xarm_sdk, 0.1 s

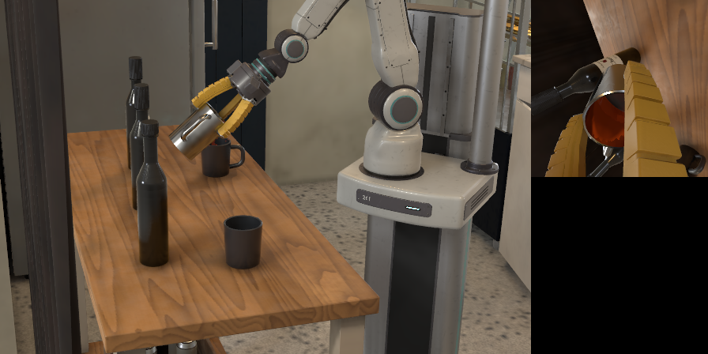R 355 -318 198, 51 -55 -66, -46 48 -75, 76. Camera 1919 725 762, -81 -47 -35, -50 86 1
arm.set_servo_cartesian([355.3, -318.0, 198.3, -131.6, -0.5, -136.6])
arm.set_gripper_position(638)

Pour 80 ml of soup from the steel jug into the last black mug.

arm.set_servo_cartesian([397.6, -280.7, 202.6, -131.3, 0.0, -129.6])
arm.set_gripper_position(557)
